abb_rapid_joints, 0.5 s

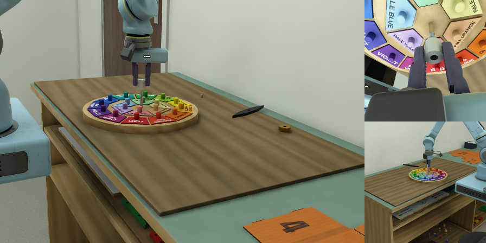R joints -8 34 15 119 -26 34 -34, 476 147 864, 0 0 -100, 88 -48 0, 20. Torso joints 495. Base. Camera 3 -894 1126, 48 82 -31, 87 -50 4
MoveAbsJ [-8.0,34.2,15.0,118.6,-26.5,33.9,-33.8], vmax, fine, tool0;
g_MoveTo 20.3;
Set_torso [494.9];
Set_base [0.0,0.0,0.0];

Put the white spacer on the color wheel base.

MoveAbsJ [-8.6,35.2,14.5,118.7,-26.6,32.7,-33.0], vmax, fine, tool0;
g_MoveTo 0.0;
Set_base [0.1,0.2,0.0];
